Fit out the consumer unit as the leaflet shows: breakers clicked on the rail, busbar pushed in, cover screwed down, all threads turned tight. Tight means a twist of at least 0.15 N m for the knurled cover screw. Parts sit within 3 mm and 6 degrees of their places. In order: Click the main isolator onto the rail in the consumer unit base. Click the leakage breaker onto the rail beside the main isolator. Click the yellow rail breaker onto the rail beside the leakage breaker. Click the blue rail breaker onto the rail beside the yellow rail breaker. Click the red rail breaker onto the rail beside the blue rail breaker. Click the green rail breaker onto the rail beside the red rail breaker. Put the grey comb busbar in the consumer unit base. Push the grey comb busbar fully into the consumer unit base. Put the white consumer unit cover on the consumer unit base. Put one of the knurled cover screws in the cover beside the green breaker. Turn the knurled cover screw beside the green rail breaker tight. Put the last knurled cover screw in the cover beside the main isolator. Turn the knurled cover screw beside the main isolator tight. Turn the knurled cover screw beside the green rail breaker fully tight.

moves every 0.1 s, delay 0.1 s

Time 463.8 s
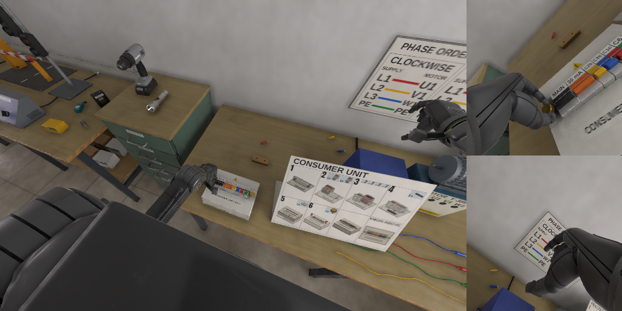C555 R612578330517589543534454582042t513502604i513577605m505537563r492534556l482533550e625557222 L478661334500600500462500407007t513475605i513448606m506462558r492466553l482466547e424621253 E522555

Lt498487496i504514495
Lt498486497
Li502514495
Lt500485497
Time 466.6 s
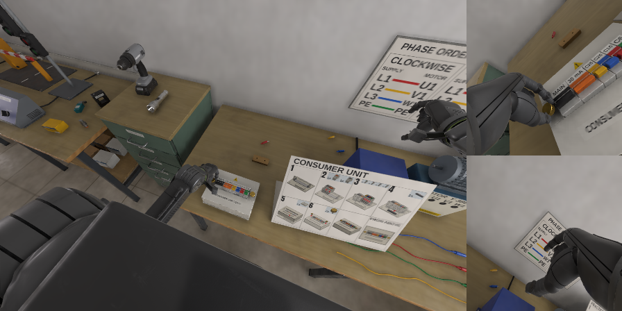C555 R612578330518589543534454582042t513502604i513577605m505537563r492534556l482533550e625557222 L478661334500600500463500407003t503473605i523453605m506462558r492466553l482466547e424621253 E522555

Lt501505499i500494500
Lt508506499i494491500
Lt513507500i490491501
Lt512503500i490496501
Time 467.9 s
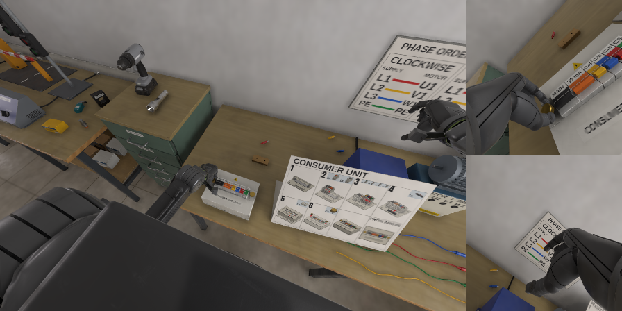C555 R612578330517589543534454582042t513502604i513577605m505537563r492534556l482533550e625557222 L478661334500600500462500407007t511475604i515448606m506462558r492466553l482466547e424621252 E522555

Lt498485497
Li501514495
Lt501485497i500514496
Lt496497500i504502500
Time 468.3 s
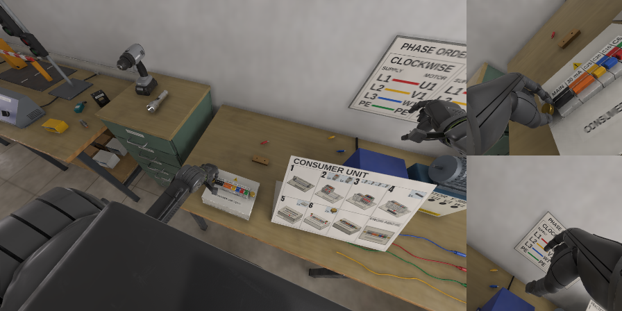C555 R612578330518589543534454582042t513502604i513577605m505537563r492534556l482533550e625557222 L478661334500600500462500407004t506473605i520451605m506462558r492466553l482466547e424621253 E522555

Lt494500500i504499500
Lt494501499i505498499
Lt498503499i501496500
Lt505506500i496493501
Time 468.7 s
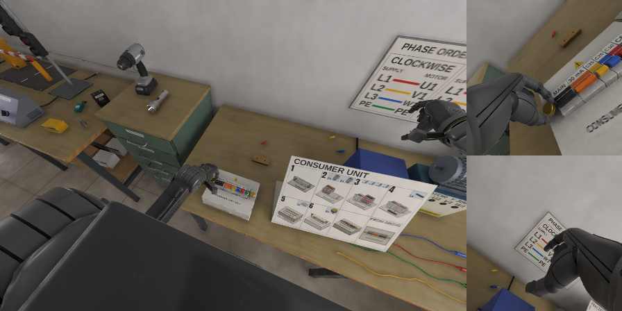C555 R612578330518589543534454582042t513502604i513577605m505537563r492534556l482533550e625557222 L478662334500600500463500407003t500473604i524452605m506462558r492466553l482466547e424621252 E522555

Lt511507500i491491501
Lt513505500i489493500
Lt509500499i492500499
Lt505493499i497507499
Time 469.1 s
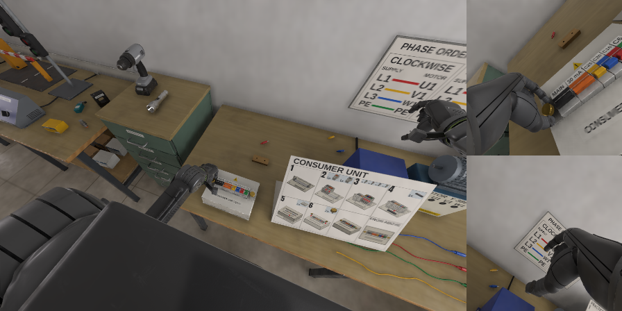C555 R612578330518589543534454582042t513502604i513577605m505537563r492534556l482533550e625557222 L478661334500600500462500407014t511480604i514444605m506462558r492466553l482466547e424621253 E522555

Lt502487498i501513498
Lt501486497i502514497
Lt497488497i502513496
hold
Lt497488497i503513496
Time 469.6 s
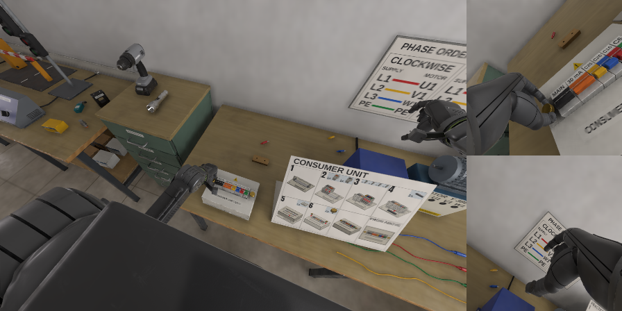C555 R612578330518589543534454582042t513502604i513577605m505537563r492534556l482533550e625557222 L478661334500600500462500407007t513475604i513448606m506462558r492466553l482466547e424621253 E522555

Lt497487497i504514496
Lt497486497
Li503514496
Lt499485497i501514495
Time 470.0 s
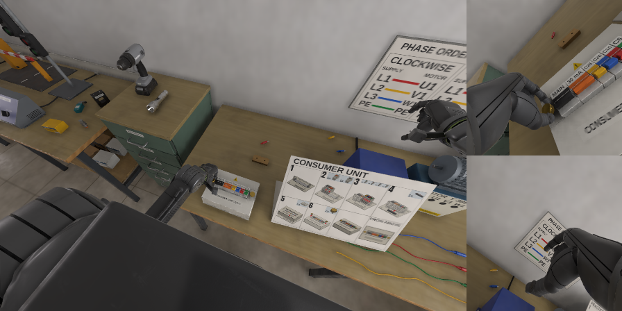C555 R612578330518589543534454582042t513502604i513577605m505537563r492534556l482533550e625557222 L478661334500600500462500407006t509475605i517449606m506462558r492466553l482466547e424621253 E522555

Li500514495
Lt502485497
Lt496499500i504500500
Lt494501500i505498500
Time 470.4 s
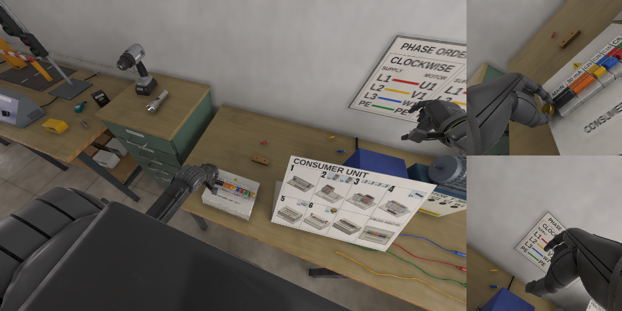C555 R612578330518589543534454582042t513502604i513577605m505537563r492534556l482533550e625557222 L478661334500600500462500407003t504472605i521452605m506462558r492466553l482466547e424621253 E522555

Lt496502500i504497500
Lt502505499i499494500
Lt509507500i493491501
Lt513506500i489492501
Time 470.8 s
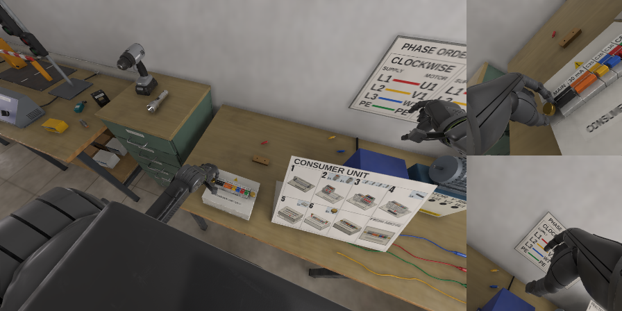C555 R612578330518589543534454582042t513502604i513577605m505537563r492534556l482533550e625557222 L478662334500600500463500407005t500474605i524452605m506462558r492466553l482466547e424621252 E522555

Lt511503500i491497500
Lt506496499i495504499
Lt503489498i500511498
Lt501485497i502514497
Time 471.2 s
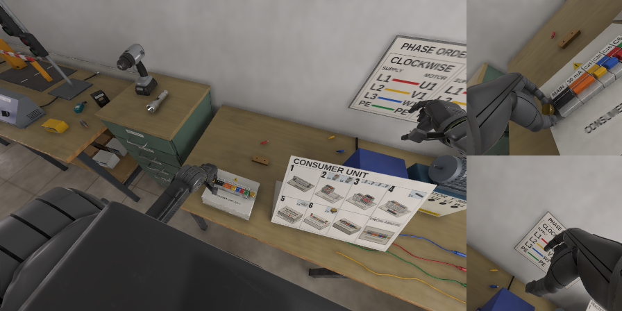C555 R612578330518589543534454582042t513502604i513577605m505537563r492534556l482533550e625557222 L478661334500600500462500407012t513479604i513445605m506462558r492466553l482466547e424621253 E522555

Lt498488497i502513496
Li502513496
Lt497488497
Lt497488497i503513496
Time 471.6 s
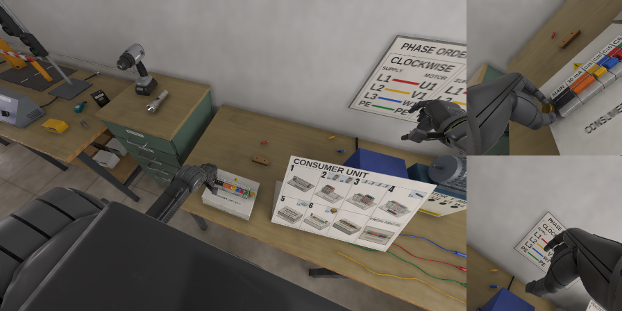C555 R612578330518589543534454582042t513502604i513577605m505537563r492534556l482533550e625557222 L478661334500600500462500407007t513475604i513448606m506462558r492466553l482466547e424621253 E522555

Lt497487497i504514496
Lt498486497
Lt499485497i502514495
Lt500485497i500514495
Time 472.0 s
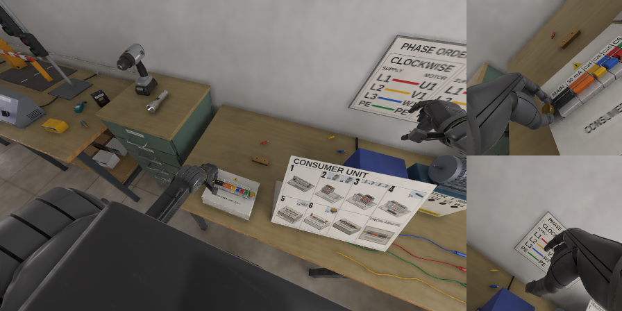C555 R612578330518589543534454582042t513502604i513577605m505537563r492534556l482533550e625557222 L478661334500600500462500407006t508474605i518450606m506462558r492466553l482466547e424621253 E522555

hold
Lt496498500i503501500
Lt495501500i505498500
Lt495501500
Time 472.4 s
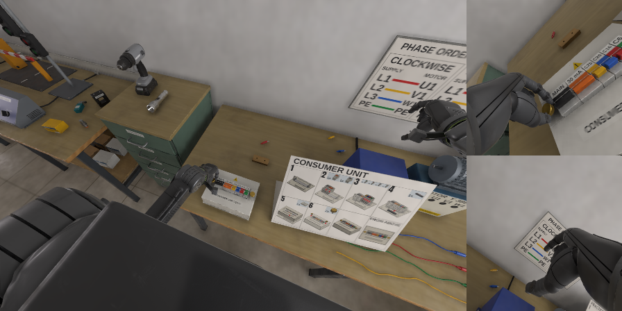C555 R612578330518589543534454582042t513502604i513577605m505537563r492534556l482533550e625557222 L478661334500600500462500407003t504473605i522452605m506462558r492466553l482466547e424621253 E522555

Lt499504499i501495500
Lt506506499i495492500
Lt512507500i490491501
Lt513505500i490494501
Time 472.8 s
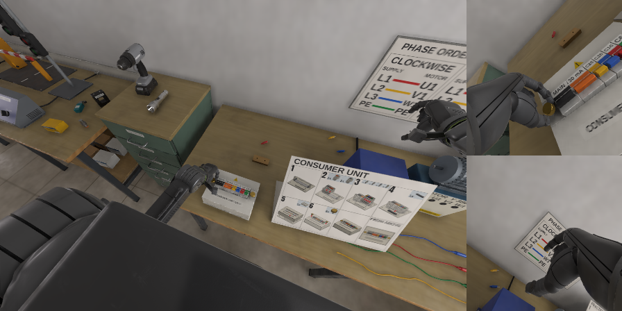C555 R612578330518589543534454582042t513502604i513577605m505537563r492534556l482533550e625557222 L478662334500600500462500407007t502476604i523450605m506462558r492466553l482466547e424621252 E522555

Lt508499500i493501500
Lt504491498i498509498
Lt501486497i501514497
L499500499t498487497i502514496
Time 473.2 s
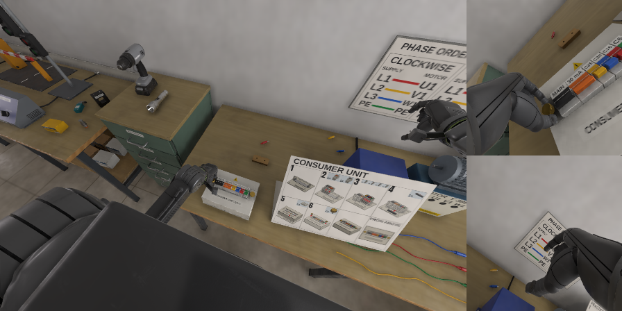C555 R612578330518589543534454582042t513502604i513577605m505537563r492534556l482533550e625557222 L478661334500600500462500407010t514477604i513446605m506462558r492466553l482466547e424621252 E522555

hold
Li503513496
Lt497488497
Lt497487497i504514496
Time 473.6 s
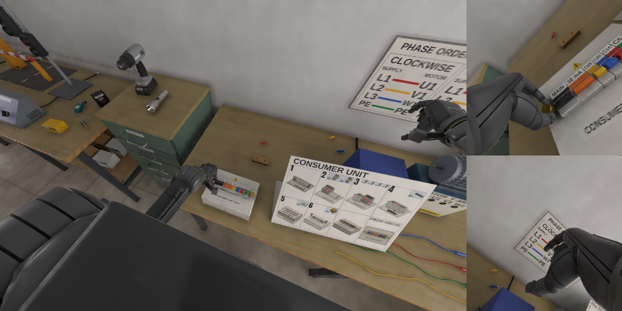C555 R612578330517589543534454582042t513502604i513577605m505537563r492534556l482533550e625557222 L478661334500600500462500407007t513475604i513448605m506462558r492466553l482466547e424621253 E522555

Lt497486497
Li502514495
Lt500485497i501514495
hold
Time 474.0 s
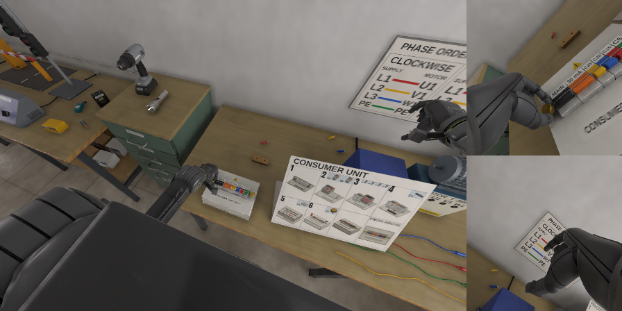C555 R612578330518589543534454582042t513502604i513577605m505537563r492534556l482533550e625557222 L478661334500600500462500407005t507474604i519450606m506462558r492466553l482466547e424621253 E522555

Lt497497500i503502500
Lt495500500i503499500
Lt494501500i504498500
Lt497503500i502496500
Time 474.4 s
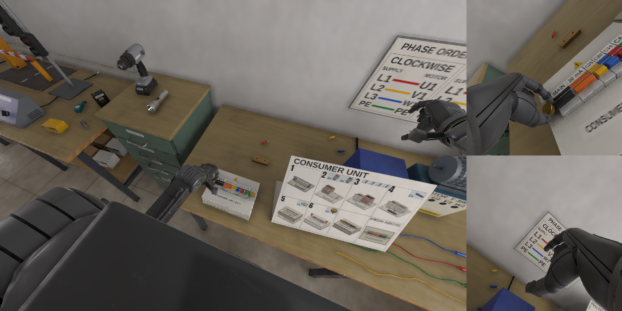C555 R612578330518589543534454582042t513502604i513577605m505537563r492534556l482533550e625557222 L478662334500600500463500407003t503473605i523452605m506462558r492466553l482466547e424621252 E522555

Lt504506500i498493501
Lt510507500i492491501
Lt513505500i489492501
Lt510501500i491498500
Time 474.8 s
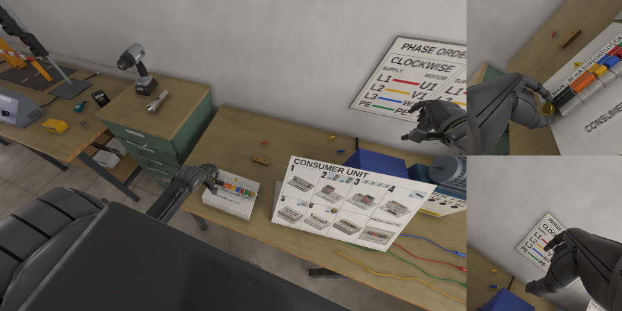C555 R612578330518589543534454582042t513502604i513577605m505537563r492534556l482533550e625557222 L478662334500600500462500407010t504477605i521447606m506462558r492466553l482466547e424621252 E522555

Lt505494499i496506499
Lt502488497i500513497
Lt501485496i502515496
Lt498488497
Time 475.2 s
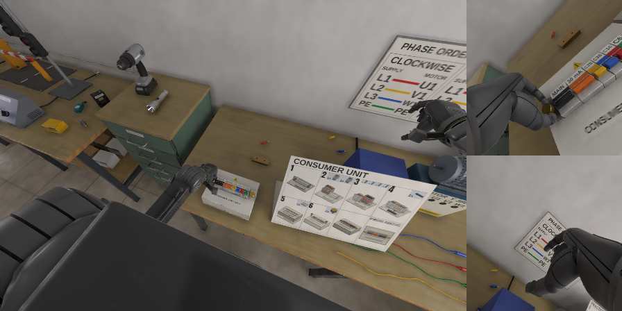C555 R612578330518589543534454582042t513502604i513577605m505537563r492534556l482533550e625557222 L478662334500600500462500407008t514476604i513447605m506462558r492466553l482466547e424621252 E522555

hold
Lt497488497i503513496
Li504514496
Lt497487497
Lt498486497i503514495
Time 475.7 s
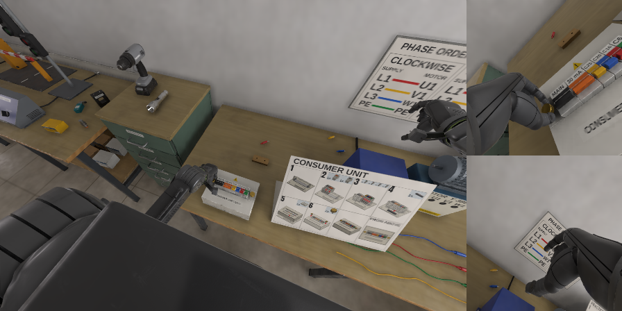C555 R612578330518589543534454582042t513502604i513577605m505537563r492534556l482533550e625557222 L478662334500600500462500407007t511475604i515448606m506462558r492466553l482466547e424621252 E522555

Lt499485497i502514495
Li501514495
Lt501485497
Lt501491499i498508498
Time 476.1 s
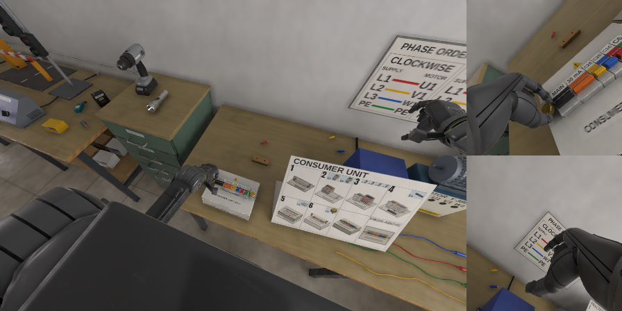C555 R612578330518589543534454582042t513502604i513577605m505537563r492534556l482533550e625557222 L478662334500600500462500407004t507473605i522452605m506462558r492466553l482466547e424621253 E522555

Lt496496499i501503499
Lt492500499i504498500
Lt493501499i503497500
Lt500504499i499494500
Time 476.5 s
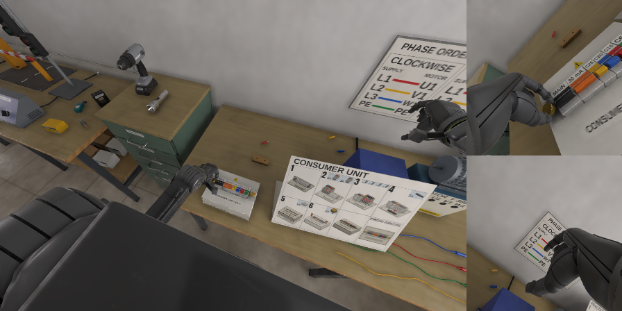C555 R612578330518589543534454582042t513502604i513577605m505537563r492534556l482533550e625557222 L478662334500600500463500407003t503473605i524452605m506462558r492466553l482466547e424621252 E522555

Lt508507500i494492501
Lt512506500i490492501
Lt499500500i500501500
Lt499499500i501501500m500501502r500500501l500500501
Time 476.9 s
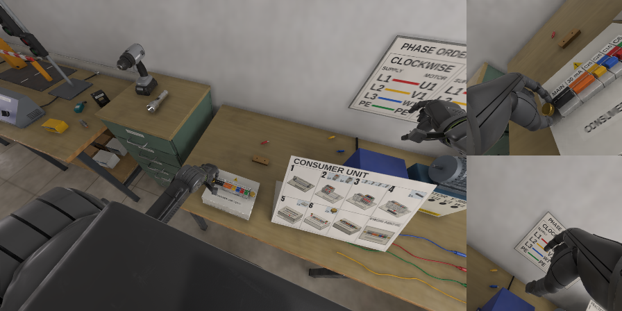C555 R612578330518589543534454582042t513502604i513577605m505537563r492534556l482533550e625557222 L478662334500600500462500407012t507478605i519445606m506462558r492466553l482466547e424621253 E522555

Lt503500500i497497500m500501504r500500502
Lt507502500i493495500l500500501
Lr500500502l501501502
L499500499500498500500t502503500i497497500
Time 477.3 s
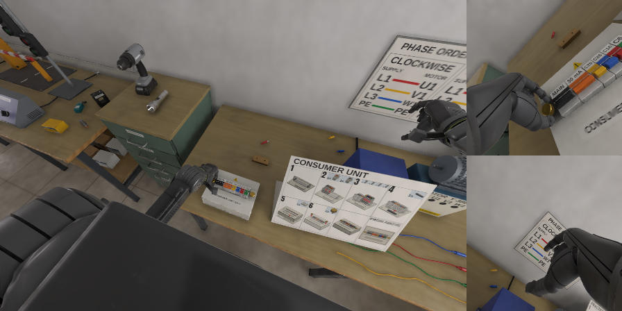C555 R612578330518589543534454582042t513502604i513577605m505537563r492534556l482533550e625557222 L478662334500600500462500407012t510478605i516443606m506463561r492466554l482466548e424621252 E522555

L499500499500493500500t501502500l500500501
L499500500500488500500l500500501
L499500500500483500500
L500500499500480500500e522506491
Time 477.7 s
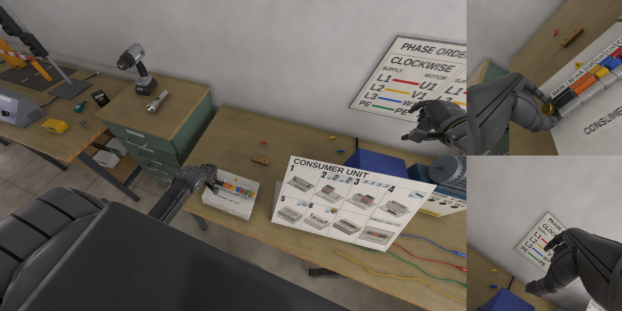C555 R612578330518589543534454582042t513502604i513577605m505537563r492534556l482533550e625557222 L478662334500600500468500405016t512481605i513441606m506463562r492466555l482467550e426622251 E522555

L499501499501478500500e518504495
L499501500501478500500e511503500
L499501500501480500500e506502504
L499500500500485500500e502501506
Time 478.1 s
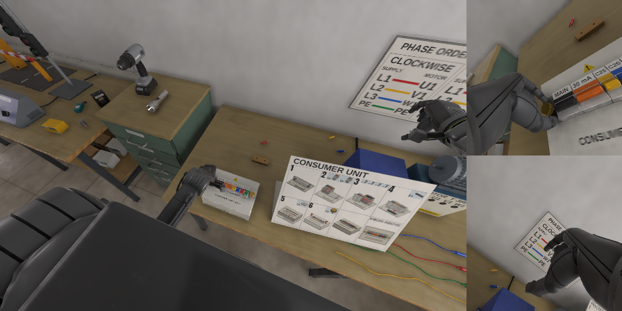C555 R612578330518589543534454582042t513502604i513577605m505537563r492534556l482533550e625557222 L478662334500600500490500401016t512481605i513441606m506463562r492466555l482467550e432623249 E522555

L499500500500491500500i500500499
hold
hold
L499500499
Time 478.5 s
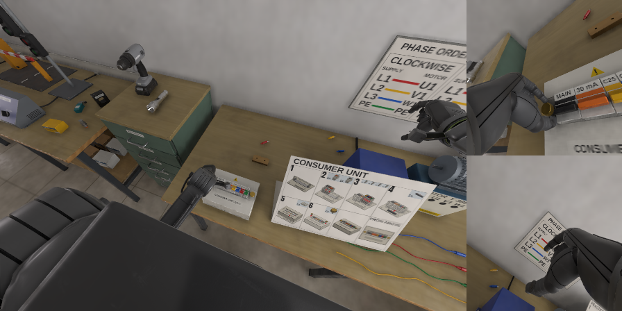C555 R612578330518589543534454582042t513502604i513577605m505537563r492534556l482533550e625557222 L478662334500600500503500400016t512481605i513441605m506463562r492466555l482467550e433624250 E522555

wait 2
Lt500495500i500503501
L500500499
Lt500494500i500504500
Lt500495500i500506500
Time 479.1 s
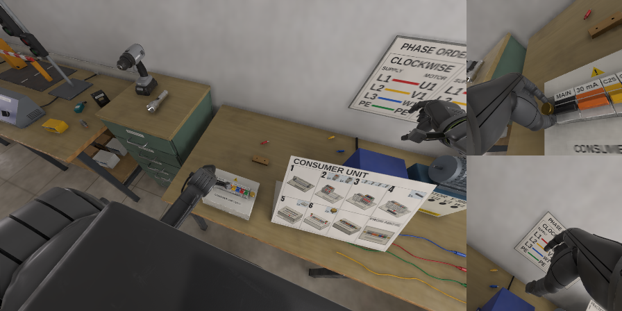C555 R612578330518589543534454582042t513502604i513577605m505537563r492534556l482533550e625557222 L478662334500600500503500400011t513477605i513443606m506463562r492466555l482467550e433624250 E522555

Lt500496500i500507500
Lt500500499
Lt501494498i501507498
Lt502482494i503518493m500500498r500500498l500500498
L499501499500502500500t503471488i505528486m500500497
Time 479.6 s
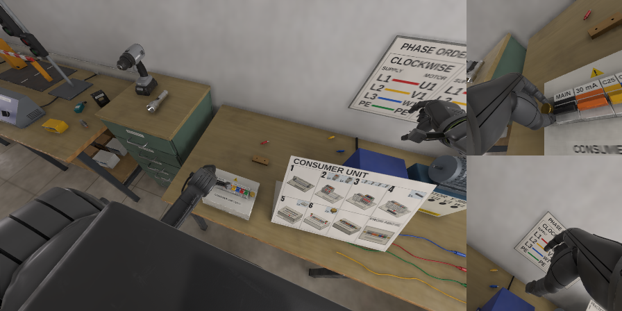C555 R612578330518589543534454582042t513502604i513577605m505537563r492534556l482533550e625557222 L478662334500600500503500400007t513475604i513447606m506463562r492466555l482467550e433624250 E522555

L499500499500507500500t503470487r500500497l501500498
L499500499500511500500t503470486i506528485m500500497l501500498
L499500500500515500500t503470485i505530484r500500498
L498500500500516500500m500500497r499500498l500500498
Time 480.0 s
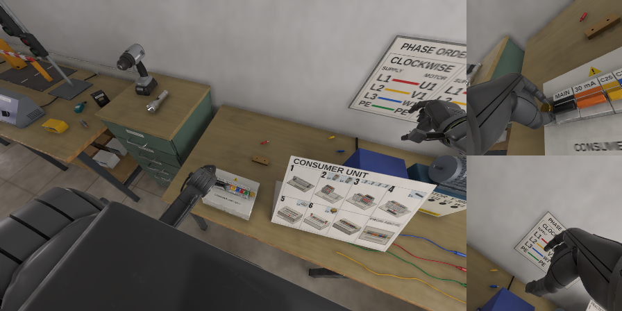C555 R612578330517589543534454582042t513502604i513577605m505537563r492534556l482533550e625557222 L478662334500600500498500400005t513473604i514448605m506463559r492466553l483467548e431623251 E522555

L498500500500517500500i506529484r499500498l500500498
L498500500500517499500
L499500500500517499500t501471486m500500498r500500498l500500498
L499500500500516500500
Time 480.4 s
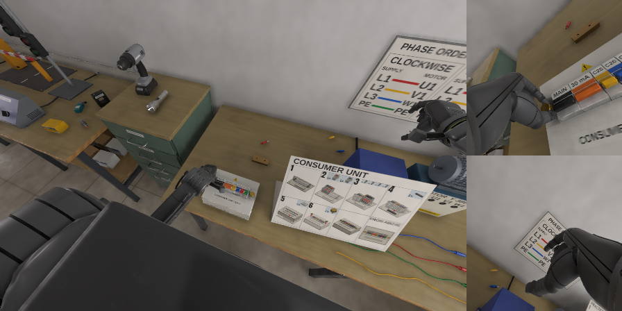C555 R612578330518589543534454582042t513502604i513577605m505537563r492534556l482533550e625557222 L478662334500600500480500402004t516473604i513448605m506463556r491466550l482467546e424621254 E522555

L499500500500516500500
L499500500500514500500t498471486m500499498r500499498l500499499
L499500500500510500500
hold
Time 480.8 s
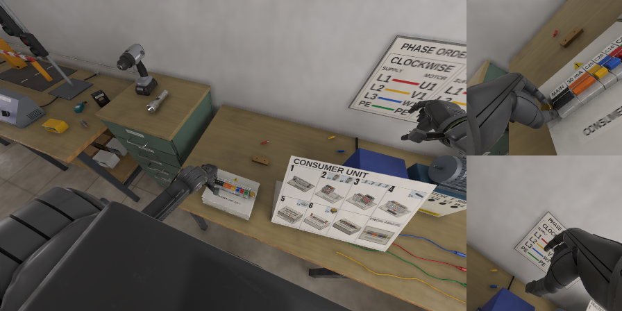C555 R612578330518589543534454582042t513502604i513577605m505537563r492534556l482533550e625557222 L478662334500600500464500407004t517473604i513449605m506463554r492466549l482467544e418619258 E522555

hold
hold
Lt496471486r500499499l500499499
hold
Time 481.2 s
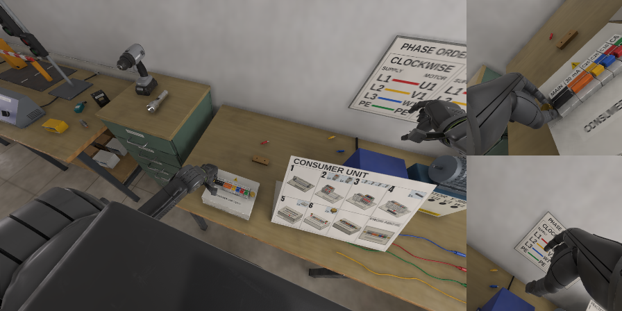C555 R612578330518589543534454582042t513502604i513577605m505537563r492534556l482533550e625557222 L478662334500600500459500409004t517473604i513449605m506462553r492465548l482466544e416618259 E522555

hold
L498500500500503499500
L498500500500506499500
L498500500500509500500
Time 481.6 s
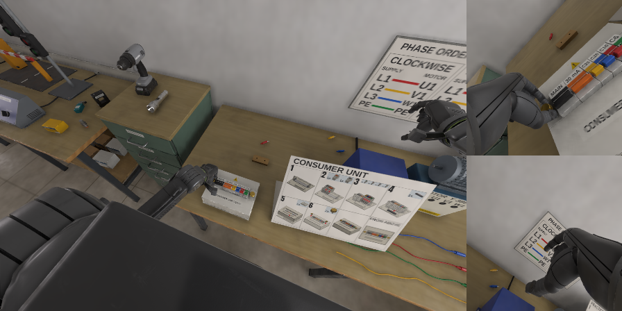C555 R612578330518589543534454582042t513502604i513577605m505537563r492534556l482533550e625557222 L478662334500600500459500409004t517473604i513449605m506462553r492464547l481465543e416618259 E522555

L499500500500509500500t495471486i506529484
L498500500500507500500
hold
hold
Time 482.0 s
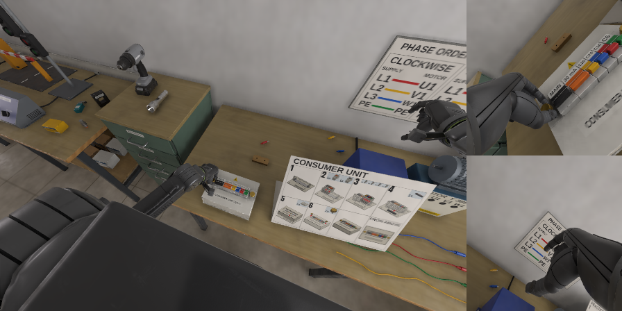C555 R612578330517589543534454582042t513502604i513577605m505537563r492534556l482533550e625557222 L478662334500600500451500413004t517473604i513449605m506462553r492464547l481465543e413616261 E522555

hold
hold
L499500500t494471486
hold
hold
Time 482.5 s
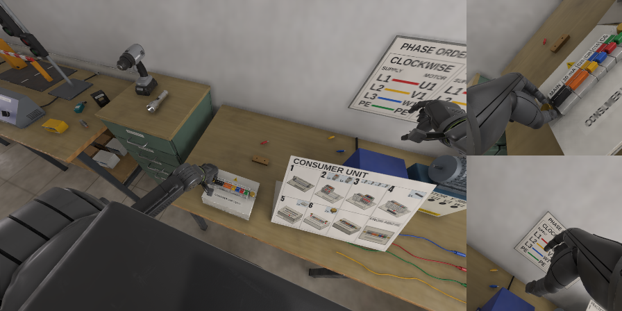C555 R612578330517589543534454582042t513502604i513577605m505537563r492534556l482533550e625557222 L478662334500600500450500413005t517473604i513449605m506462553r492464547l481465543e412616262 E522555

hold
Lt494475489i505526487
Lt496489496i502512496
Lt500501500i500499500
Li500499500
Lt500501500i500498500
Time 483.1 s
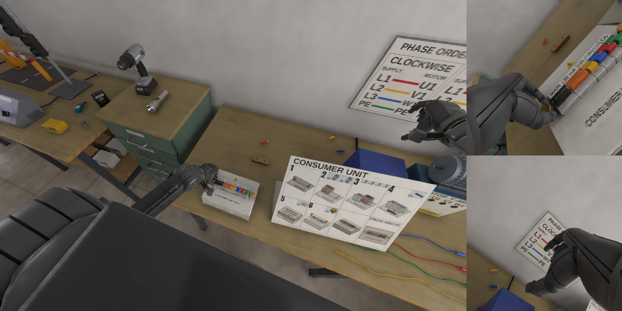C555 R612578330518589543534454582042t513502604i513577605m505537563r492534556l482533550e625557222 L478662334500600500450500413007t516475604i513448605m506462553r492464547l481465543e412616262 E522555

L499500499t499501500i500498500
Lt499504500i500496500
Lt497506500i500493500m500499503r500502502l500500501
Lt496507500i500492500m500502506r500501505l501502504
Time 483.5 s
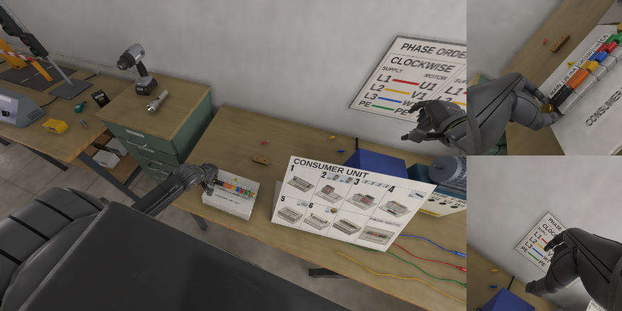C555 R612578330518589543534454582042t513502604i513577605m505537563r492534556l482533550e625557222 L478662334500600500450500413011t516477604i513445605m506462553r492464547l481465543e412615262 E522555

Lt496505500i500493500m499502506r500501504l500501503
Lt496504500i499498500m499501506l501501505
Lt498501500r500500505l500501504
Lt500495500i500504500
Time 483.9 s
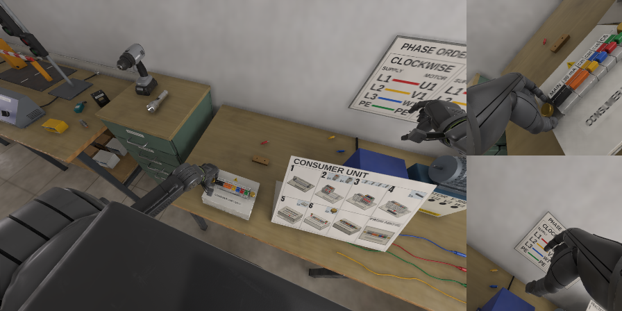C555 R612578330518589543534454582042t513502604i513577605m505537563r492534556l482533550e625557222 L478662334500600500450500413020t512483604i512438605m505464560r492466551l482467547e412615262 E522555

Lt502484497i502513498m500500499r500500501l501500500
Lt503474492i503522493m500500497r500500498l501500498
Lt500503500i500498500m500500501r500500501l500500501
Lt500508502r500500502
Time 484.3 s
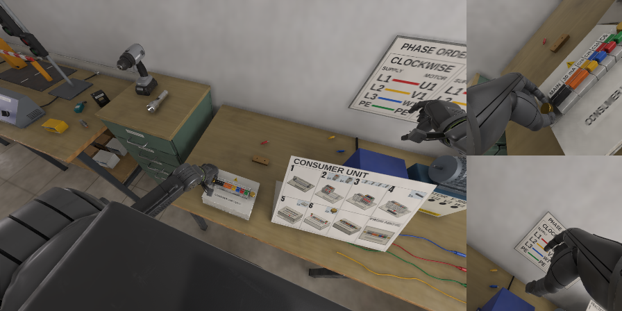C555 R612578330518589543534454582042t513502604i513577605m505537563r492534556l482533550e625557222 L478662334500600500450500413006t513474603i513447604m505463559r492466553l482467548e412615262 E522555

Lt499509501i499492502m500500502
Li499496501m500500501
Li500499500
Lt500501500i500501500
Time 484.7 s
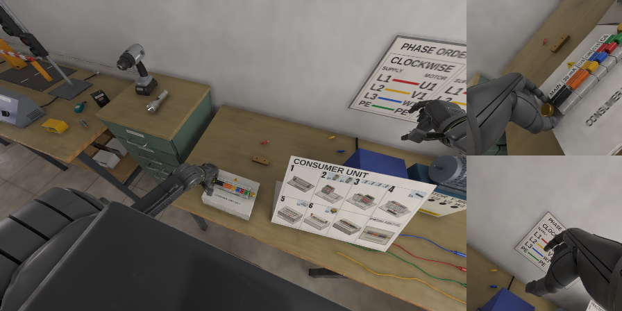C555 R612578330518589543534454582042t513502604i513577605m505537563r492534556l482533550e625557222 L478662334500600500450500413019t512483604i513440605m505464562r492466556l482467550e412615262 E522555

L499500499500499500500t500498500
L499500499500496500500
L499500500500491500500
L499500500500486500500
L499500500500481500500
